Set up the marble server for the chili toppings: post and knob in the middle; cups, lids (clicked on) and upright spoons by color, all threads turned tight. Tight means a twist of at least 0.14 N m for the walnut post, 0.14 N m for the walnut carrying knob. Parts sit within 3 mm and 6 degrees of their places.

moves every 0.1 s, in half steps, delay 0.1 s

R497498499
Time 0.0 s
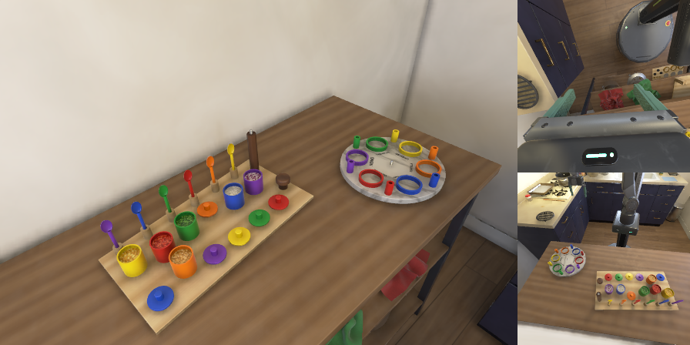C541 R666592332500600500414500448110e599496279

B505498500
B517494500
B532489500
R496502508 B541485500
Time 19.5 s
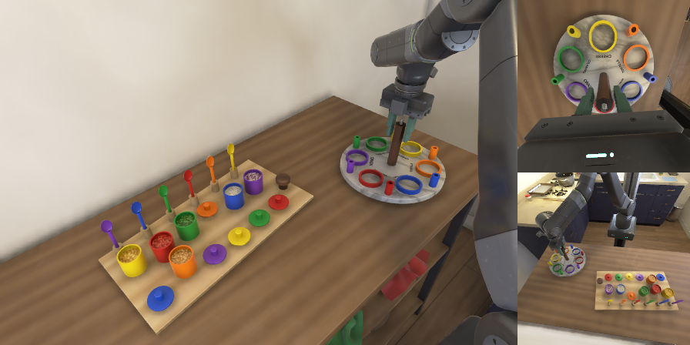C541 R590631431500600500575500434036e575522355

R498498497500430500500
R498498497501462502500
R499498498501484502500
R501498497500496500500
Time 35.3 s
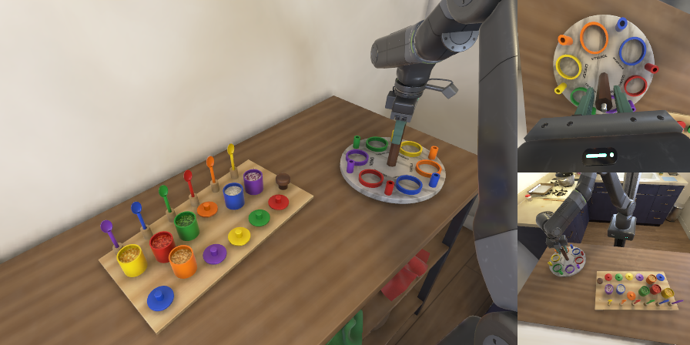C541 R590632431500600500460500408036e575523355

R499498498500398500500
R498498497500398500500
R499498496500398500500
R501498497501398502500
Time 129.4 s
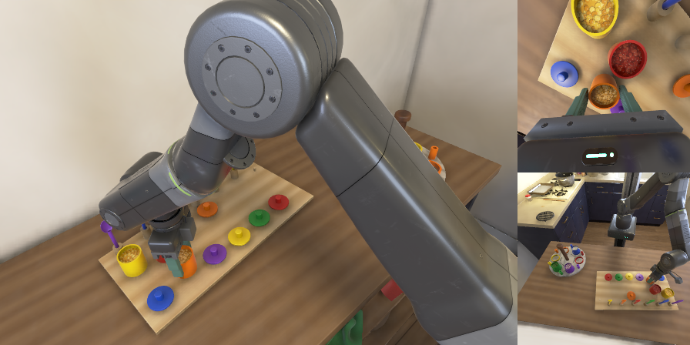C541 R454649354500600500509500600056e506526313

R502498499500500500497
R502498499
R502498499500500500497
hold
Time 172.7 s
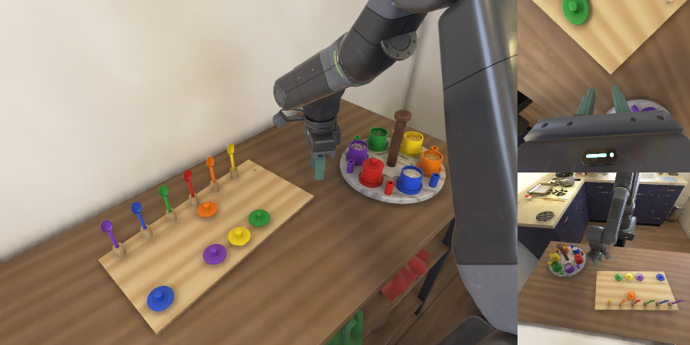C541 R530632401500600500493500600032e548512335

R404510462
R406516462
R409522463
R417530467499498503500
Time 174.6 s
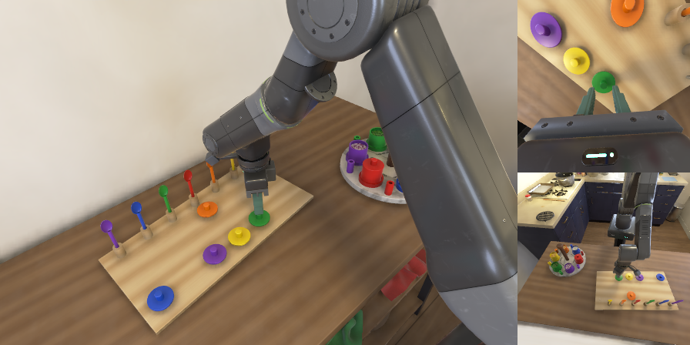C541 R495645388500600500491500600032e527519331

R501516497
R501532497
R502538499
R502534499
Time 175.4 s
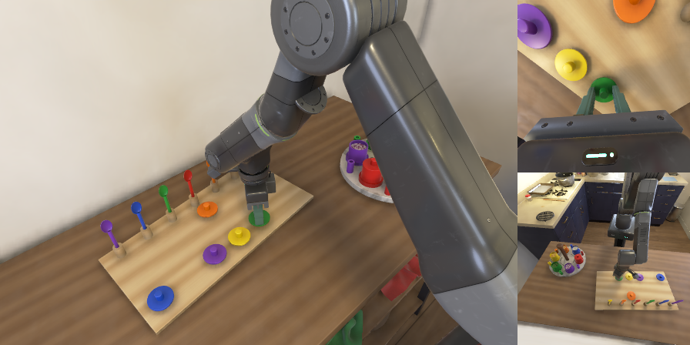C541 R495653388500600500491500600032e524524335

hold
hold
hold
hold
hold
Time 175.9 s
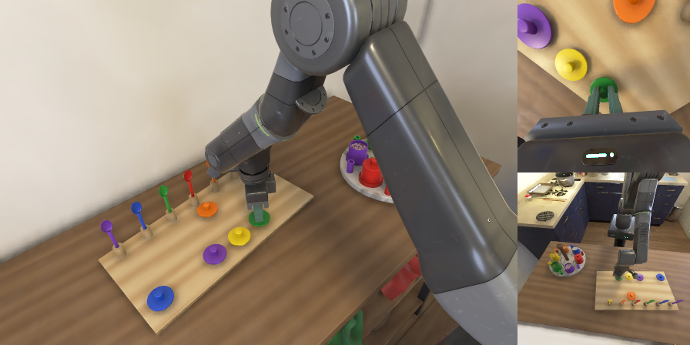C541 R495653388500600500491500600014e523524335

R502496499
R504482502
R511466505
R529448517
R546436532
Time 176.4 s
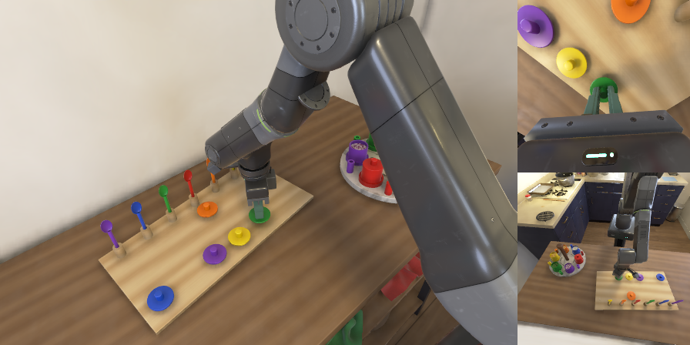C541 R496650388500600500491500600014e525522334

R563436546
R573446554
R581456558
R585466561
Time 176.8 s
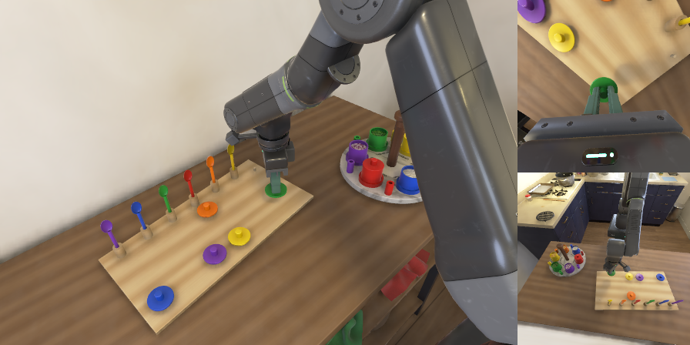C541 R509637398500600500491500600014e536516334

R587474564
R589480563
R589486563
R587490564
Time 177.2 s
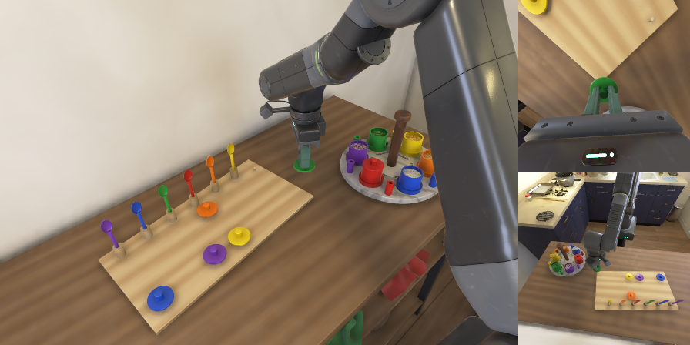C541 R528631412500600499491501600014e546516340

R587496564
R588498565
R590498564
R589498563
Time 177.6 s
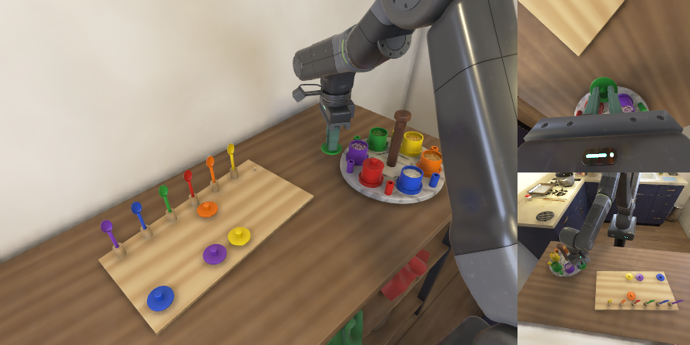C541 R547630426500600499491501600014e555521349

R586498562
R587498564
R587498564
R586500562
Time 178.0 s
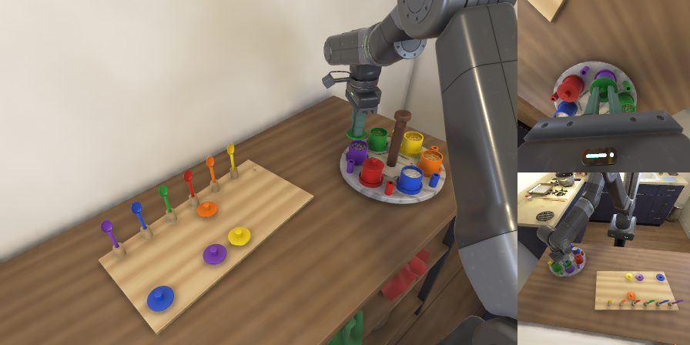C541 R567630441500600499491501600014e564528359

R576508555
R562516545
R538524527502498499500
R517528510
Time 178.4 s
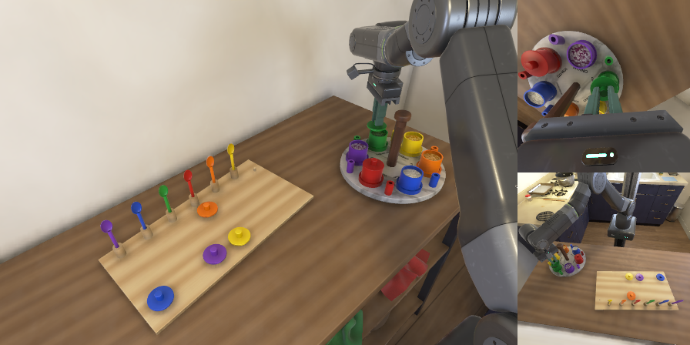C541 R583632453500600499491501600014e572538368

R506518501
hold
hold
hold
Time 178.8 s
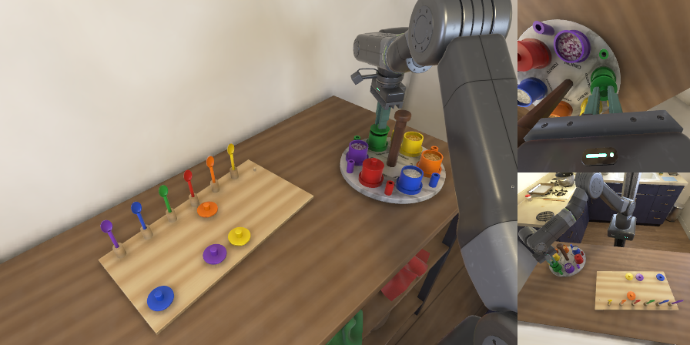C541 R586636455501600500490500600014e573541370

hold
hold
R498498497
R497498495
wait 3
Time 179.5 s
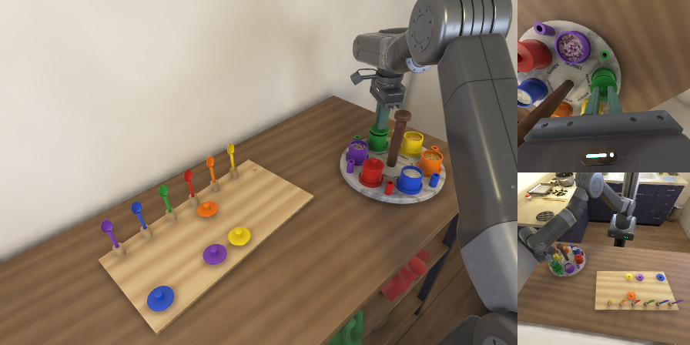C541 R586636455501600500490500600014e573541370

hold
R499502498
R499506498
R499508498
R499508496
R499510496
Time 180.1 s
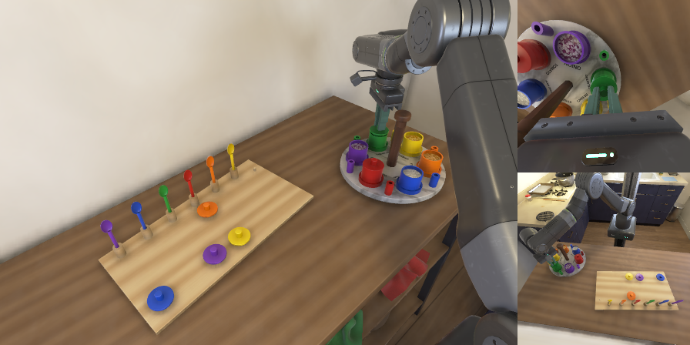C541 R585638455501600500490500600014e573542371

R501514497
R501522497
R501532497
R499538496498500501500
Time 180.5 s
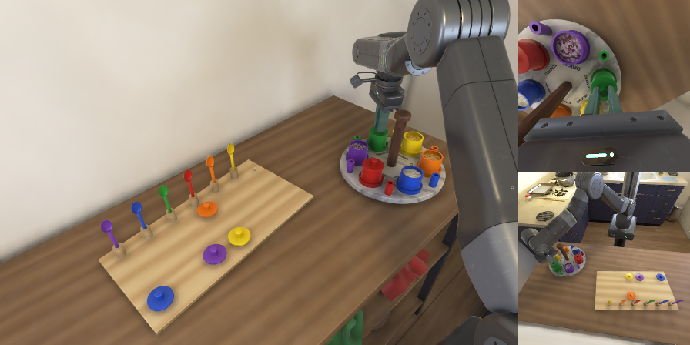C541 R585639455501600501490499600014e573542371

R499534496
hold
hold
R499508496
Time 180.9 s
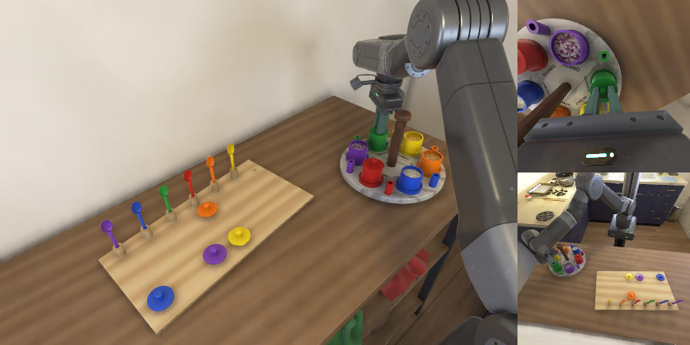C541 R586640455500600500490500600015e573543372

R499492496500500500513
R499488496
R499488496500500500500
hold
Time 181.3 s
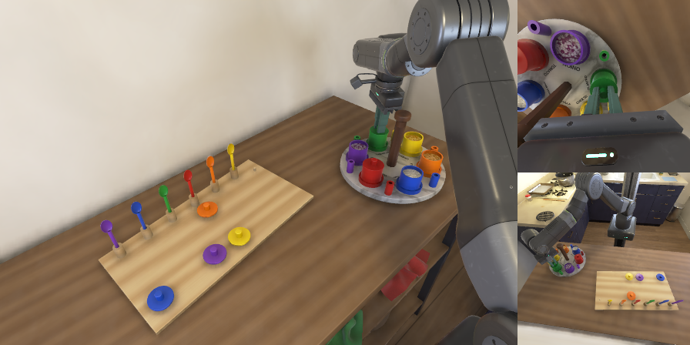C541 R586639455500600500490500600022e573542371

R499494498
R498482497
R490466490500500500504
R469452473
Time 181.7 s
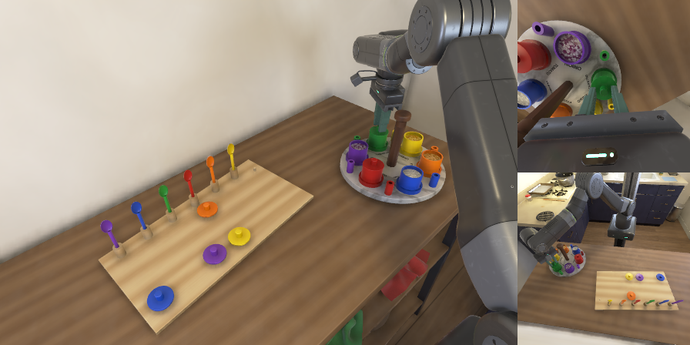C541 R585637454500600500490500600032e573542370

R446450457
R428462440
R418478433
R413490429
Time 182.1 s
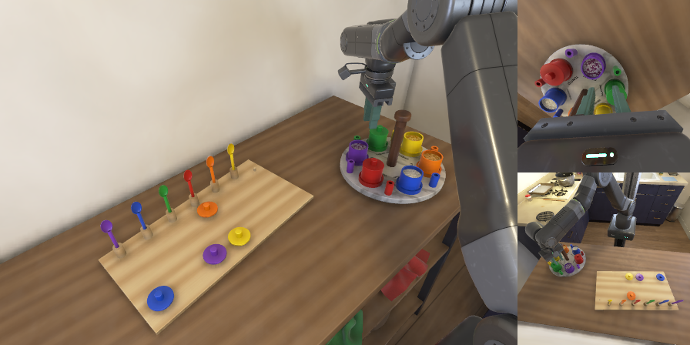C541 R573628444500600500490500600032e568531362

R411496427
R411498427
R411498427
R411498427
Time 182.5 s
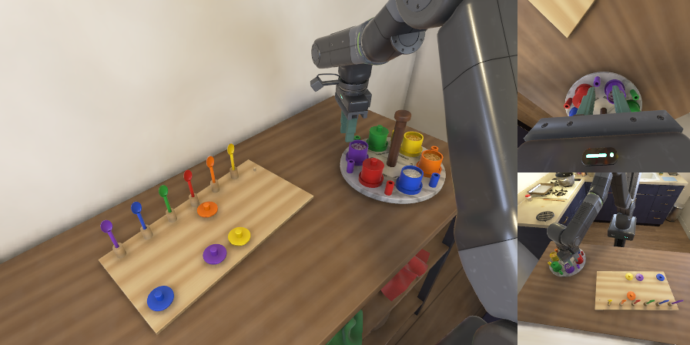C541 R553627429500600500490500600032e559521351

R413498429500502500500
R413500429
R413500429
R414500428
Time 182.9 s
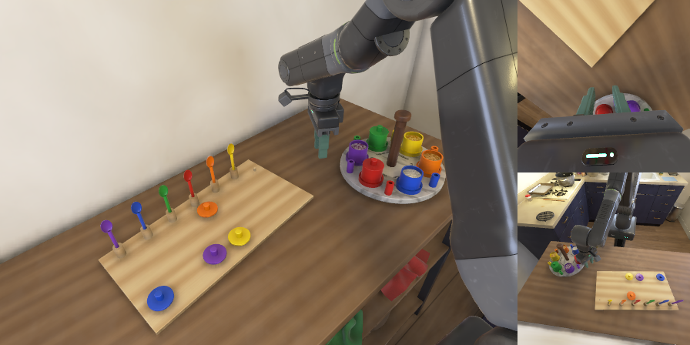C541 R534628414501600500491500600032e550515341

R414504428
R413508429
R413510429
R414514428
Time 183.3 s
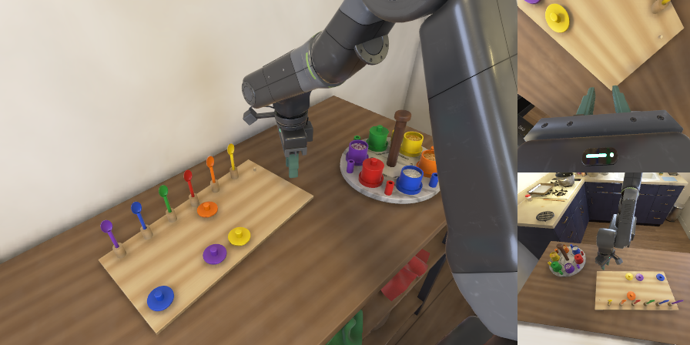C541 R514629399501600500491500600032e542512332

R415518429
R416522431
R418530433
R424538438
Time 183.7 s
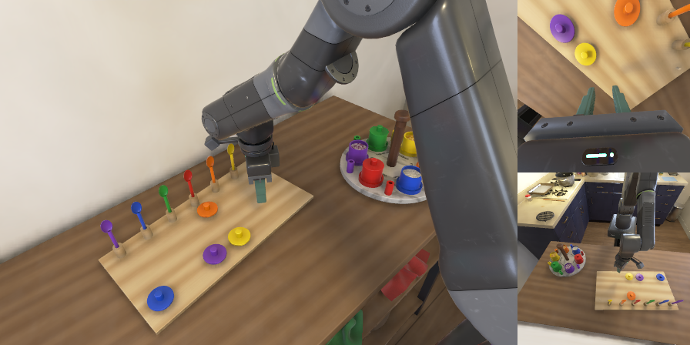C541 R495633383501600500491500600032e533513325

R438544448
R460544467
R481536484
R495520493
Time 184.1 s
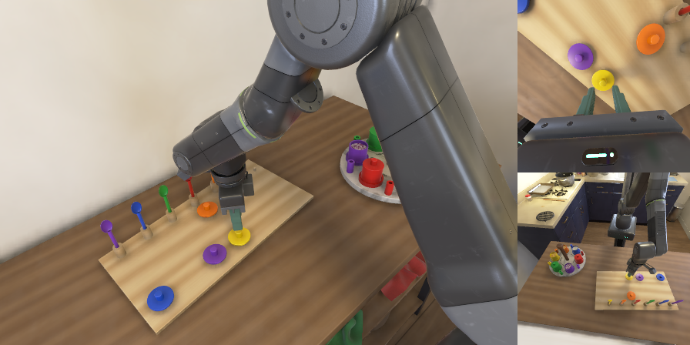C541 R483643374501600500491500600032e523517322

hold
hold
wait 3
R503498501
R506498501
